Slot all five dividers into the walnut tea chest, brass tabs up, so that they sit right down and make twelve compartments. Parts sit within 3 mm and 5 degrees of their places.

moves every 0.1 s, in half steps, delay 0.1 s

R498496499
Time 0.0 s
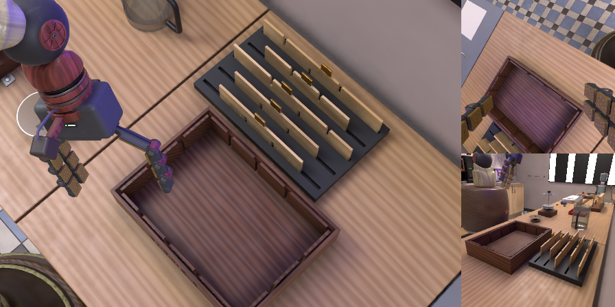C567 R455722326524590463406531515132e370589315

R498502499
R496514498e503518503
R496530498e501536503
R496546498e503548503
R498552499e508550506
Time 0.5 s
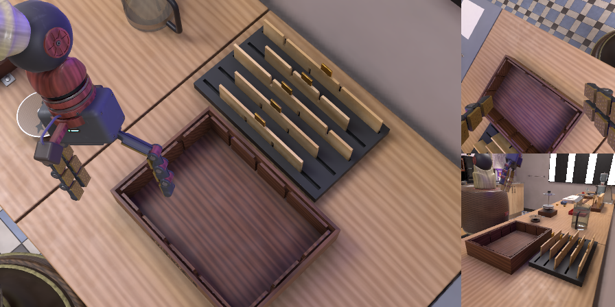C567 R455729326524590463406531515132e371595315

R498546499e507548505
R498542499e503546503
R496540498e503546503
R496540498e503544503
R498534499e499542502
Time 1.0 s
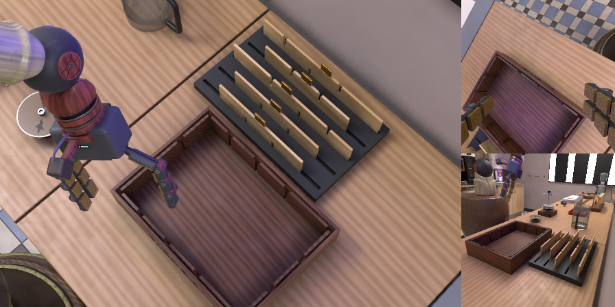C567 R455741326524590463406531515132e371607316

R498522499e494538498
R498508499
hold
hold
hold
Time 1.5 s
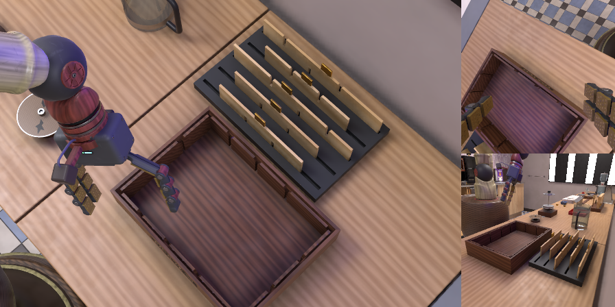C567 R455744326524590463406531515132e370612315

hold
B500498500
B501489500
B502474500
B504461500
